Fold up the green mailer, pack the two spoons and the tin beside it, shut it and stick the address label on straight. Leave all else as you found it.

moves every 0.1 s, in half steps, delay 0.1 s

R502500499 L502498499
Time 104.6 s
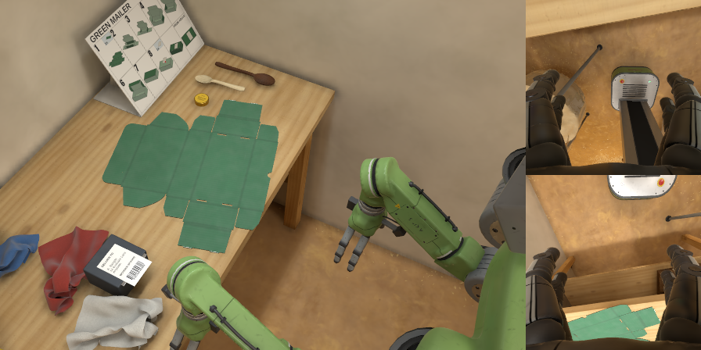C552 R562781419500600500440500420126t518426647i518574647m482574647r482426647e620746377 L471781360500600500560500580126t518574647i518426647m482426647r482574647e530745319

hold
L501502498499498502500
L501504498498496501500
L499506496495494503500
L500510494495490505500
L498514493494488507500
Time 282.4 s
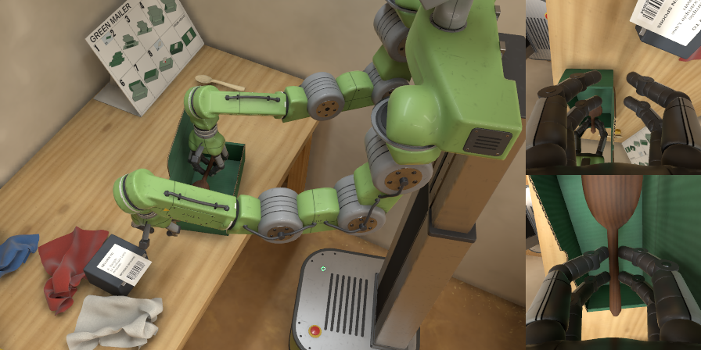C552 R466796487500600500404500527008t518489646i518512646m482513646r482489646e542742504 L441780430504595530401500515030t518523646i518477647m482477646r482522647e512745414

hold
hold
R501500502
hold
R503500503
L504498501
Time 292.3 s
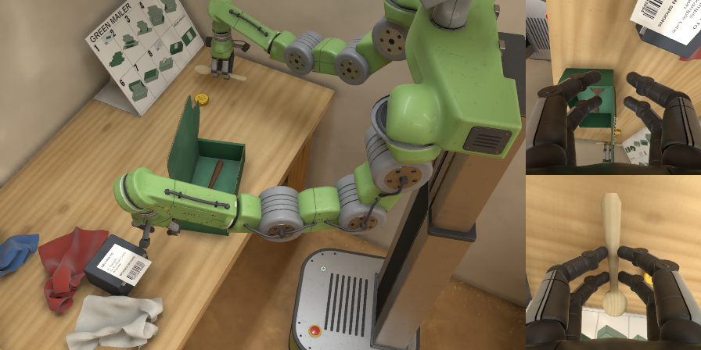C552 R473805596501600500483500401009t519487646i518513646m482512646r482488646e534746551 L442780430504595530401500515030t518523646i518477647m482477646r482522647e512745414

R529462406496428493500e519526451 Le496498501
R527464406494428490500
R523468405494426490500
R517472403492426492500e514484454 Le498502499
R514476400490426491500
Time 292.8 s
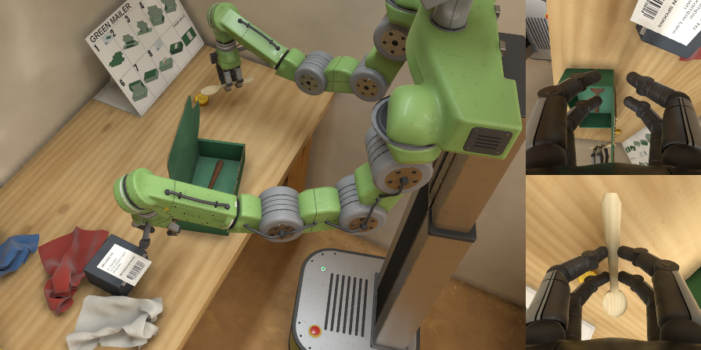C552 R479796572506600500546497411009t519487646i518513646m482512646r482488646e541753538 L442780430504595530401500515030t518523646i518477647m482477646r482522647e512745414

R508482397490428491500
R503490395490428491500
R496494398489428493500
R490498396487432493500
R488504387489448495500
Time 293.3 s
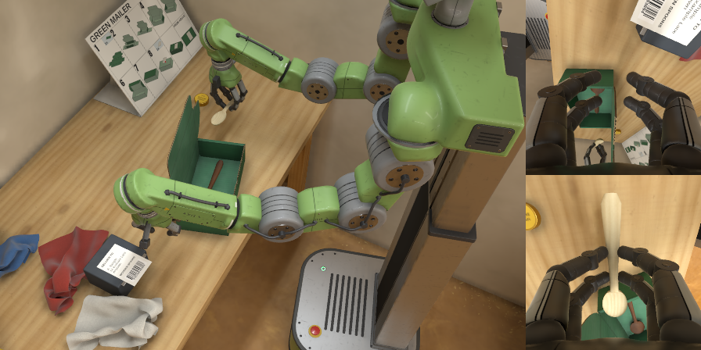C552 R479793546513599499589488457009t519487646i518513646m482512646r482488646e543749526 L442780430504595530401500515030t518523646i518477647m482477646r482522647e512745414

R486506381493466496500
R486508372496484499500
R485506368
R491506367
R497504371
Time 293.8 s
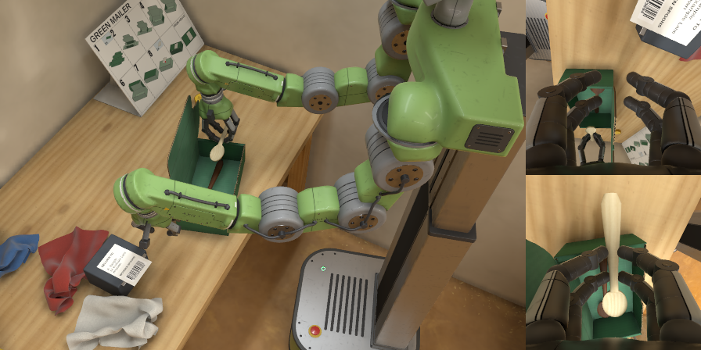C552 R475795514516599499596484477009t519487646i518513646m482512646r482488646e541748515 L442780430504595530401500515030t518523646i518477647m482477646r482522647e512745414

R503504393
R506500423
R504498460
R503498488
hold
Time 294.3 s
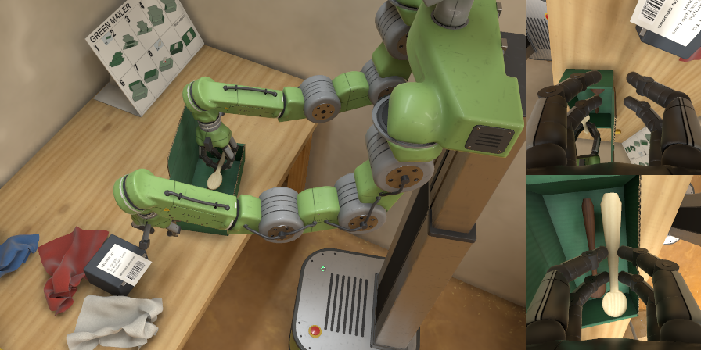C552 R475795493516599498596485477009t519487646i518513646m482512646r482488646e540747506 L442780430504595530401500515030t518523646i518477647m482477646r482522647e512745414

hold
hold
hold
R503498503
hold
hold
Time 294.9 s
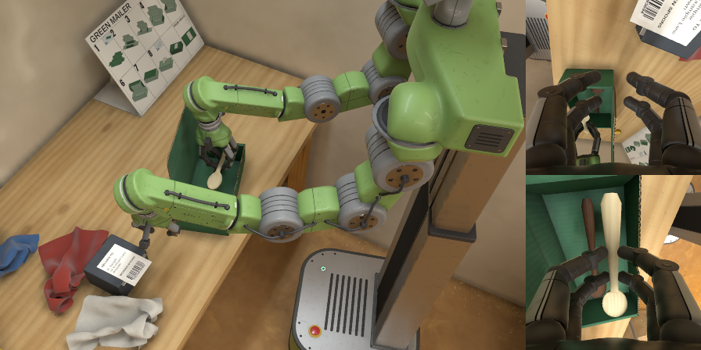C552 R475795493515599498596484477009t519487646i518513646m482512646r482488646e541747506 L442780430504595530401500515030t518523646i518477647m482477646r482522647e512745414

R501500502t499511496i501483493m501486494r501515494
Ri501483493m501486494r501515494
R501504496500498500500i501483493m501486494r501515494
R501526465499488498500i501484493m501486494r501515494e489504485
R500554438497480497500t500512495i501484493m501486494r501515494e484516475 Le496498501
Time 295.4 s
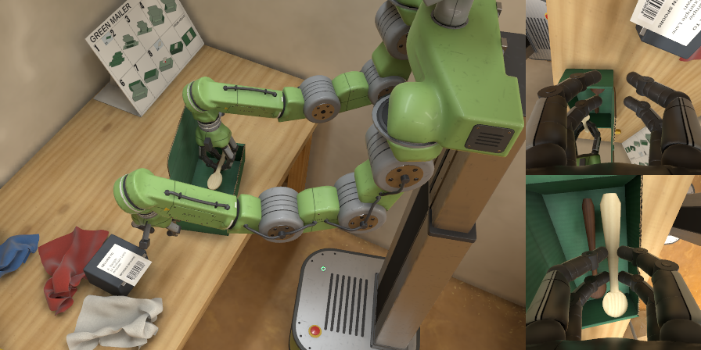C552 R474796492516599498596484478009t518487647i518512646m482512646r482488646e540747506 L442780430504595530401500515030t518523646i518477647m482477646r482522647e512745414

R499572450496484499500i501484493m501486494r501515493
R499576479i501484493m501486494r501515493
R502566499i501484493m501486494r501515493
R503552503i501484493m501486494r501515494
R503536503i501484493m501486494r501515494
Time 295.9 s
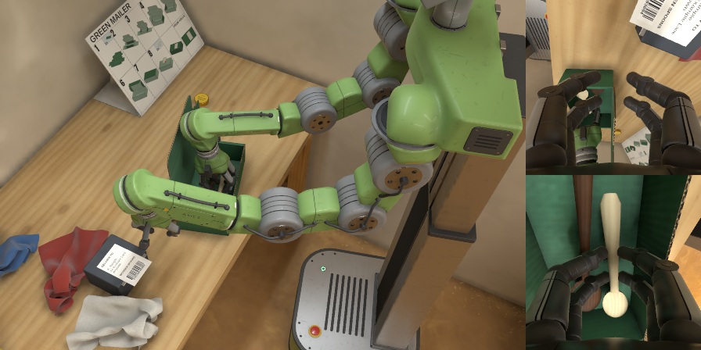C552 R474814484518598498598482487009t518487647i518512646m482512646r482488646e538754503 L441780430504595530401500515030t518523646i518477647m482477646r482522647e513745414

R502524501t500509497i501488495m501489496r501511496
R502514501t500503499i500496499m500496499r500504499
Rt500499500i500501500m500501500r500499500
Rt500499500i500501500m500501500
Rt500498500i500501500m500501500r500498500
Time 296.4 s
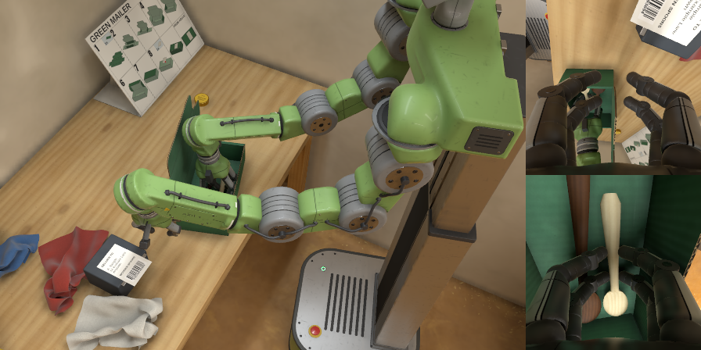C552 R474819484517599497598483487012t518486647i518514647m482514646r482487647e539756503 L442780430504595530401500515030t518523646i518477647m482477646r482522647e513745414

R503500503t500497500i500501500m500502500r500498500
Ri500501499m500501499
Rt500497500r500498499
Rm500502499
Rt500497501r500499500
Rt500497501
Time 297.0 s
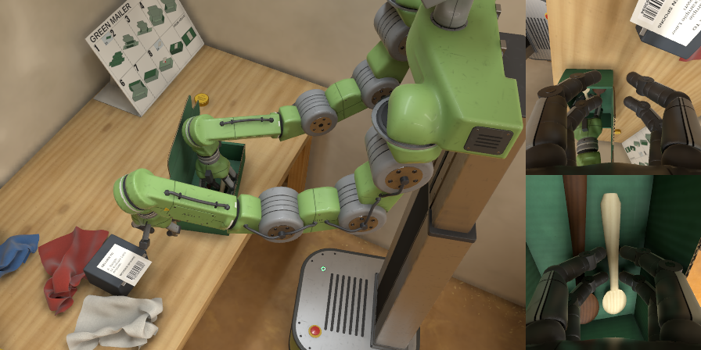C552 R474819484517598498598483487015t518484646i518516646m482514646r482485646e539756503 L442780430504595530401500515030t518523646i518477647m482477646r482522647e512745414

hold
R504498501m500503501
R504486501t500497501
R502468501
R502438501t500500501
R502414501t500501500m500500501
R502402501i500501500r500499500
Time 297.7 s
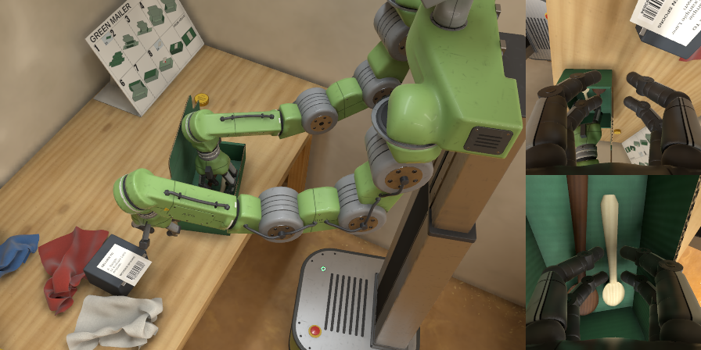C552 R474812484517599497598483487019t518481647i518516646m482517646r482484646e539754503 L441780430504595530401500515030t518523646i518477647m482477646r482522647e512745414

R500408508t500498499i500504500m500502500r500496500e489436501 Le498502501
R498442553t500497500i500505501m500503500r500495501
R498476601501504498500t500498500i500503501m500502500r500497501
R503500629504520499500t500494500i500507500m500507500r500493500
R506496634508538502500t500489500i500511500m500512500r500488500
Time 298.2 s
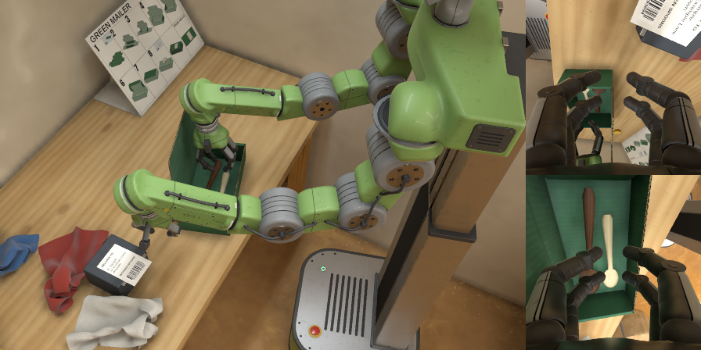C552 R474795494517599497598483486024t518480647i518520647m482519646r482481647e539744507 L442780430504595530401500515030t518523646i518477647m482477646r482522647e512745414

R516494630509552504500t500484500i500516500m500516500r500484500
R523490626511560505500t500485500i500515500m500515500r500484500
R529488625511564505500
R529488625511566505500m500506500
R525492626509566506500t500499500r500498500
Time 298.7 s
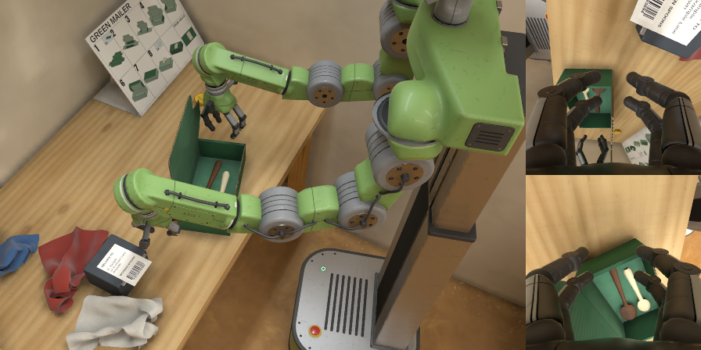C552 R478794527512599498582489443059t518462647i518537647m482537647r482463647e546744519 L442780430504595530401500515030t518523646i518477647m482477646r482522647e512745414

R517496626509566506500e506490541 Le496502501
R501504624509566506500i500501500
R479514619507566506500
R452530605507566506500
R429540591507566506500
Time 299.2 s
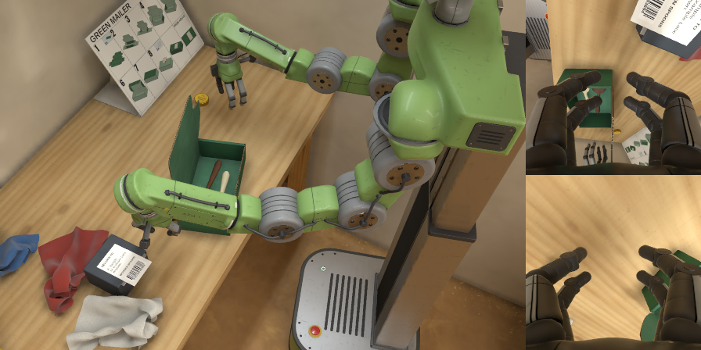C552 R479794559506600498536496407063t518460647i518539646m482539647r482461647e546742530 L442780430504595530401500515030t518523646i518477647m482477646r482522647e512745414

R411548572506566508500
R404548558506562510500
R417540540504542507500
R439528527502520507500
R468514512
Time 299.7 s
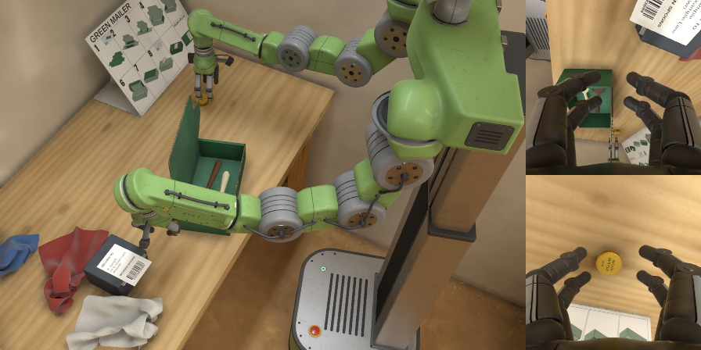C552 R458806578502600499483499401063t518460647i518539646m482540647r482461647e526735544 L441780430504595530401500515030t518523646i518477647m482477646r482522647e512745414

hold
R500498494503498503500
hold
hold
hold
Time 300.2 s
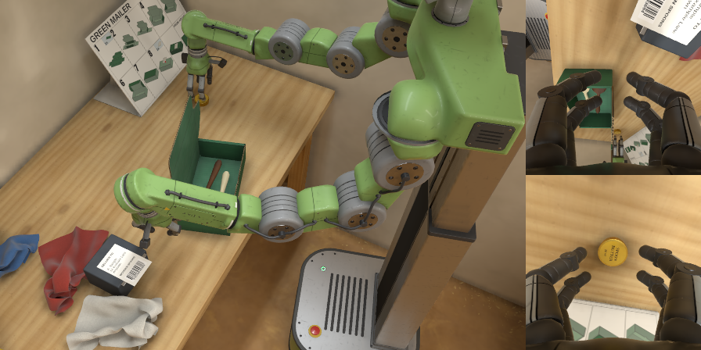C552 R454808580500600500481500402063t518460647i518539646m482540647r482461647e522732545 L442780430504595530401500515030t518523646i518477647m482477646r482522647e513745414

hold
hold
R503498497
hold
R503496497
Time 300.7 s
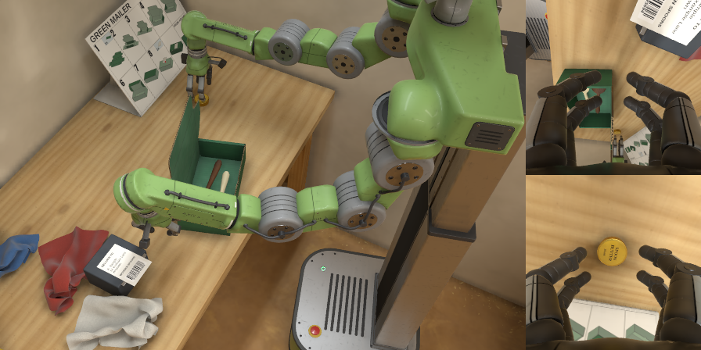C552 R454809580500600500481500402063t518460647i518539646m482540647r482461647e522732545 L442780430504595530401500515030t518523646i518477647m482477646r482522647e512745414

hold
hold
R506524500503500519500
R508546500505500534500
R513552497505500528500
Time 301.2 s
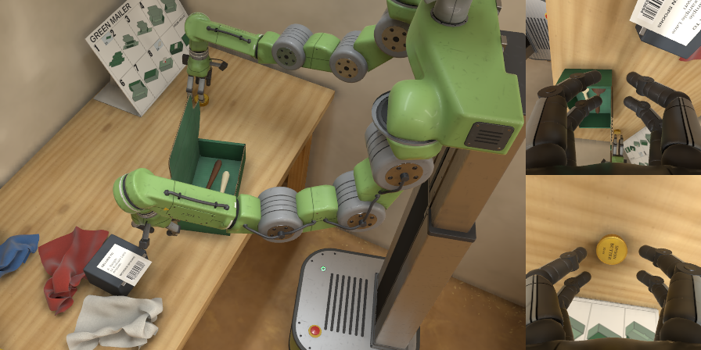C552 R453810580495600501481500402063t518460647i518539646m482540647r482461647e525736544 L441780430504595530401500515030t518523646i518477647m482477646r482522647e512745414

R504534499t500503500i500498500m500497500r500502500
R502524499i500495500m500495500r500505500e500516500
R501514498t500502500i500498500m500498500r500502500
R502506499t500505500i500495500m500495500r500505500
Rt500505500i500495500m500495500r500505500
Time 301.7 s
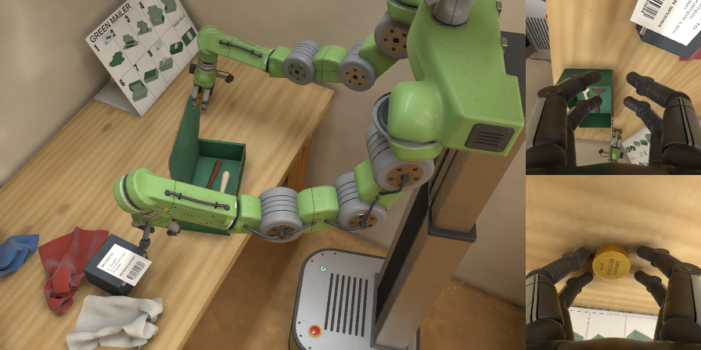C552 R454819580483599503481500402057t518463647i518536646m482536647r482464647e532747542 L441780430504595530401500515030t518523646i518477647m482477646r482522647e512746414

Rt500505500r500505500
Rt500506500i500495500m500495500r500505500
R502498501t500506500i500495500m500495500r500505500
Rt500506500i500495500m500495500r500505500
Rt500506500i500495500m500495500r500506500
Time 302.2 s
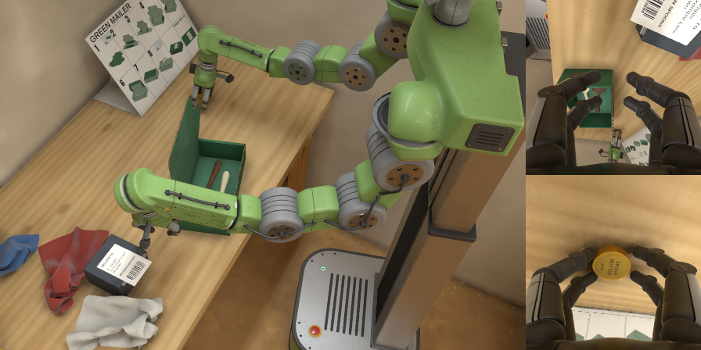C552 R454819580483598503481500402042t518472647i518530647m482529647r482471647e533747541 L442780430504595530401500515030t518523646i518477647m482477646r482522647e512745414

Rt500506500i500495500m500495500r500506500
Rt500506500i500495500m500495500r500506500
Rt500500499i500495500m500499500r500501500
Rt500503499i500497500m500496499r500504499
Rt500507498i500493498m500490497r500509497
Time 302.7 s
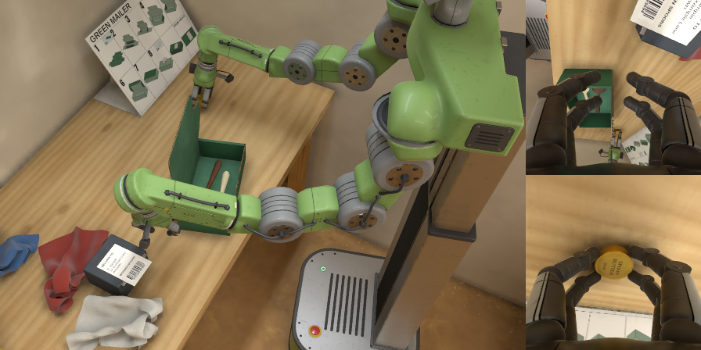C552 R454819580483598503481500402033t518476647i518525647m482527647r482475647e533747542 L442780430504595530401500515030t518523646i518477647m482477646r482522647e512745414

Rt500511497i500488496m500486496r500514495
Rt500511496i500487495m500484495r500515495
Rt500510497i500487496
hold
Rm500485496
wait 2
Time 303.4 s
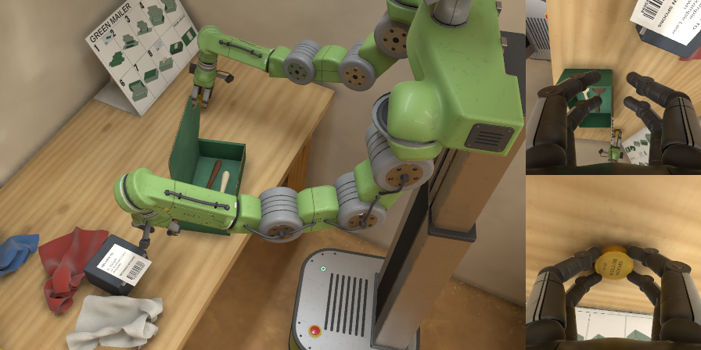C552 R454819580483599503481500402030t519478646i518524646m482526646r482476646e533747542 L442780430504595530401500515030t518523646i518477647m482477646r482522647e512745414

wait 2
R502484499
R502466499
R502442499
R510426494
R545426479
R583438458500498500500
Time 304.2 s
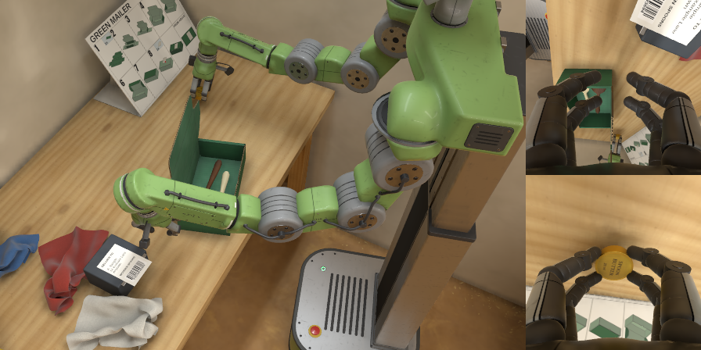C552 R455809580483598504481500402030t519478647i518524646m482526646r482476646e534745541 L442780430504595530401500515030t518523646i518477647m482477646r482522647e512745414

R605448439
R604450428498498499500
R587460411498498499500
R569472396498498499500
R544484379498496499500
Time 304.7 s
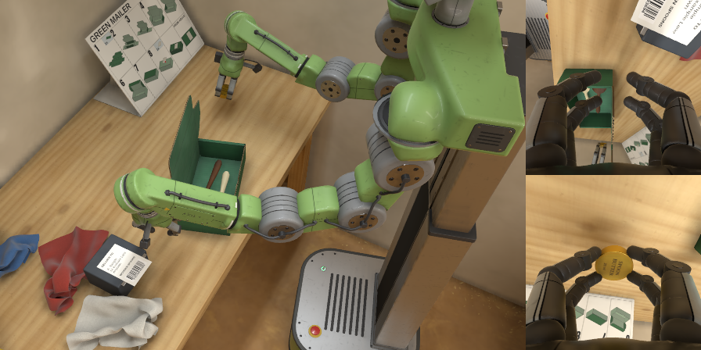C552 R475796566481598504482501402030t519478647i518524646m482526646r482476646e557751528 L442780430504595530401500515030t518523646i518477647m482477646r482522647e512745414

R523494372
R503502369
R489508369498498499500
R474510371
R461510374
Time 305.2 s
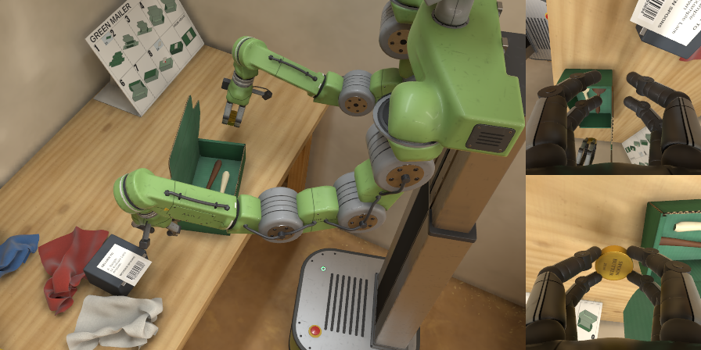C552 R481793532480598504484501401030t519478647i518524646m482526646r482476646e567752516 L442780430504595530401500515030t518523646i518477647m482477646r482522647e512745414

R442508383498496501500
R428506396
R431502422
R445498448
R470498473
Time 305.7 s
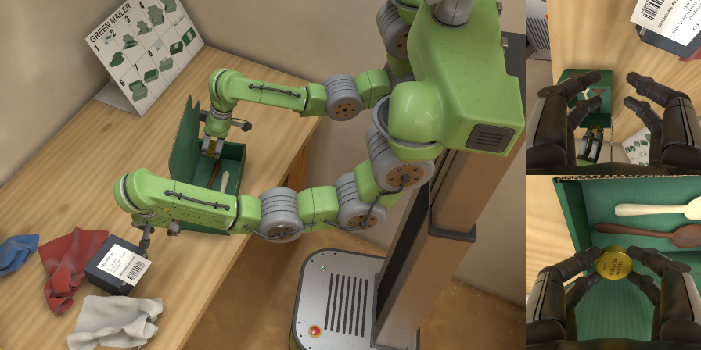C552 R466795504480598504486501401030t519478647i518524646m482526646r482476646e554749510 L441780430504595530401500515030t518523646i518477647m482477646r482522647e512745414

hold
hold
hold
hold
hold
